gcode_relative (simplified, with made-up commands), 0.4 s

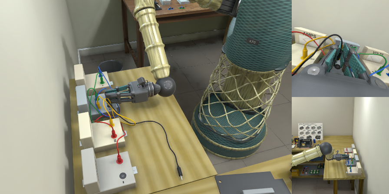R 908 -323 91, 79 -62 0, -62 -79 -1, 11. Base. Camera 1343 180 688, -59 -44 -68, -60 80 0

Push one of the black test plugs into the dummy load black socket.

G91 G1 X-7.7 Y-2.5 Z-6.3 A0.0 B0.0 C0.0 S0.0
